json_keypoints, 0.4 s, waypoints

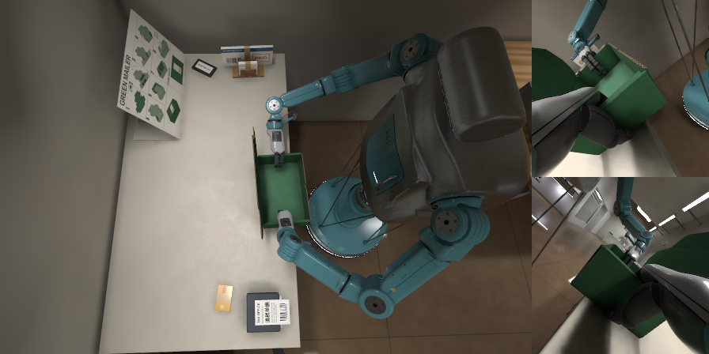R 427 -99 22, 0 43 -90, -2 90 43, 16, tips 16 29 124, 21 62 125, 5 58 124. L 412 153 15, 1 -1 -100, -12 99 -1, 10, tips 15 -34 124, 20 -55 123, 4 -61 124. Base. Camera 520 364 1218, -3 -32 -95, -100 2 3
{"right": {"points": [427.7, -149.8, 131.0, 427.6, -114.9, 14.9, 427.0, -82.5, 30.1], "thumb": [16.0, 29.0, 124.1], "index": [20.9, 61.9, 125.1], "middle": [4.6, 57.7, 123.9]}, "left": {"points": [411.3, 153.6, 135.3, 410.4, 167.6, 15.2, 414.1, 138.2, 15.4], "thumb": [14.8, -33.5, 124.3], "index": [20.3, -55.1, 123.1], "middle": [4.5, -61.2, 123.6]}, "base": [0.0, 0.0, 0.000]}

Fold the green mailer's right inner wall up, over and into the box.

{"right": {"points": [462.5, -129.3, 134.0, 463.6, -85.5, 21.8, 464.5, -67.6, 30.6], "thumb": [17.7, 53.0, 117.1], "index": [20.4, 49.0, 121.2], "middle": [4.6, 55.3, 122.9]}, "left": {"points": [461.9, 173.3, 138.9, 463.7, 184.0, 19.0, 465.0, 164.0, 18.9], "thumb": [17.7, -55.2, 116.4], "index": [20.5, -46.7, 120.5], "middle": [4.4, -57.6, 123.1]}, "base": [0.7, 0.0, 0.000]}
